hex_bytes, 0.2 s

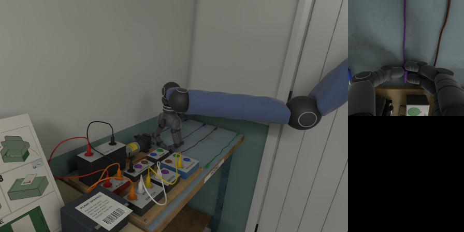R 9 482 926, 0 100 0, 82 0 -57, 3, tips 0 -16 158, 15 7 160, -15 13 160. Base. Camera 1304, 3 33 94, 100 -8 0

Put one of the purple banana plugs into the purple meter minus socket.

7FE7FB7D2800800800FFF800800800800800800800800800800800800
